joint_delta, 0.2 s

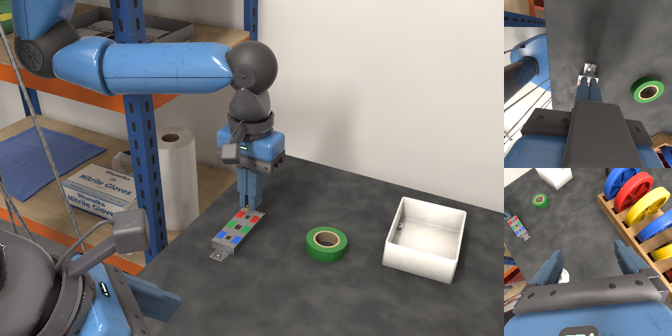R joints -3 -10 112 37 -74 123, 460 -70 939, 40 59 -70, 84 -54 3, 94. L joints 15 -15 111 0 -96 75, 331 282 843, 0 0 -100, 100 1 0, 5. Torso joints 766. Camera 674 -323 1330, -42 74 -52, 87 49 0

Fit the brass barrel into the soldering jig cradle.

L501502483500514499495
